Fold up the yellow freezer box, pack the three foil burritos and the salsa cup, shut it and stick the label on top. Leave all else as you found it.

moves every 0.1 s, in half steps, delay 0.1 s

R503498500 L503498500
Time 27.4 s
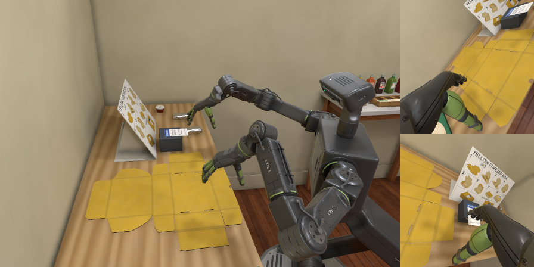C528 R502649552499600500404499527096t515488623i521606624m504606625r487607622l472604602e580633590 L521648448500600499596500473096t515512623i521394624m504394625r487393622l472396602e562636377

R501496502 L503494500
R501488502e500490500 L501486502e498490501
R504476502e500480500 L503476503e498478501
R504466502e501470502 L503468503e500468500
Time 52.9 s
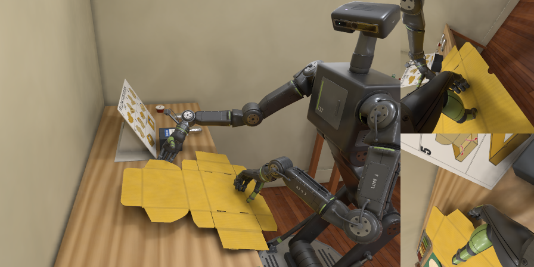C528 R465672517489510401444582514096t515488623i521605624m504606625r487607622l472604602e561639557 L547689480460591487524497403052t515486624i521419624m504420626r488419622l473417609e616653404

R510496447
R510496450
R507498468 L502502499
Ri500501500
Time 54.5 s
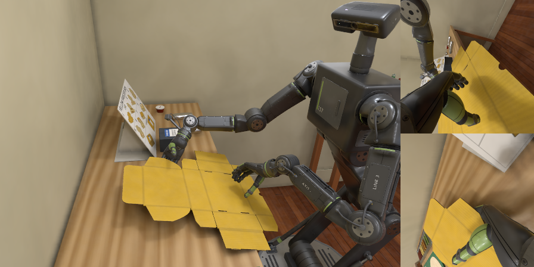C528 R467671505489510401444582514096t515488623i521606624m504606625r487607622l472604602e563642553 L541682483436576487522501402078t515500624i521406625m504407626r488406622l472405607e619656406

L460506526497502531500
Ri500498500 L463508524497504531500
Ri500497501 L469514519498504525500l500499500
Ri500495502 L478520514500502518500l500501501
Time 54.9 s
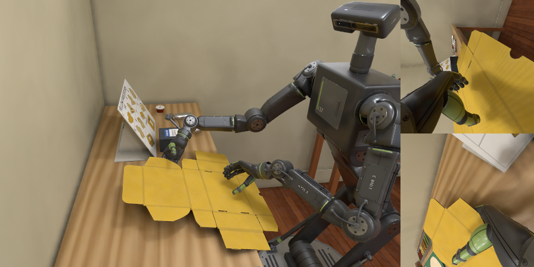C528 R467671505489510401444582514096t515488623i521604624m504606625r487607622l472604602e564642553 L531683488420559487519504402078t515500624i521406625m504407626r488406622l472406607e620659413

Ri500493502 L488526508499502511500l500500501
Ri500495501 L495528504500502506500
L500520500500500503500
Ri500499500 Ll500498499
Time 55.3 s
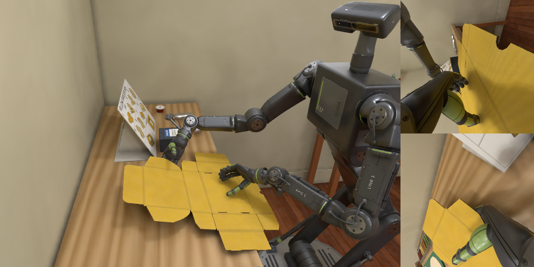C528 R467671505489510401444582514096t515488623i521598626m504606625r487607622l472604602e563642553 L528688490416552488518505402079t512501624i520407625m504407626r488406622l472407608e622661416

Lt504498501
Ri500498501
R501494502498498501500i500498501 Lt505498501i503500501
R515484511492490506500i500497501 Lt506498501
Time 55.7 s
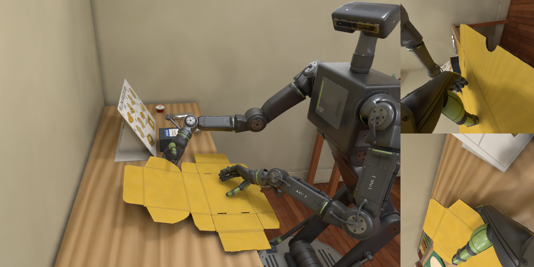C528 R467671505490510401444582514096t515488623i521598626m504606625r487607622l472604602e563642553 L528688490415552488518505402079t512501624i519407625m504407626r488406622l473407608e623661416

R530474519485480513500 Li504499501
R539472524483474517500 Li503500500
R540476526484472519500 Lt504493501i502503500m500502500
R540482526488472520500i500499500 Lt503485501i501507500m500504500
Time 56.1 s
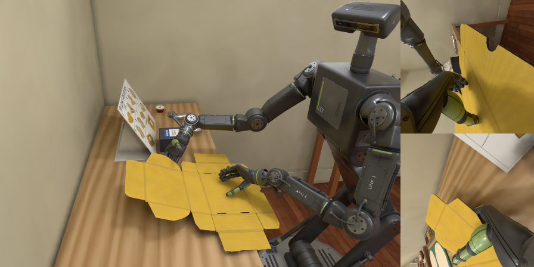C528 R474666510505499400436576496096t515488623i521596626m504606625r487607622l472604602e565643557 L528687490415552488518506402079t512501625i520407626m504407626r488406622l473407608e623661416

R543486523494472521500 Lt504478501i501511501m500506500
R541492520499474524500 Lt504482500i502509501m500503500
R538494517501474526500i500495501 Lt505493500i502506501m500500499
R537494516501474526500 Lt505502500i502503500m500498500
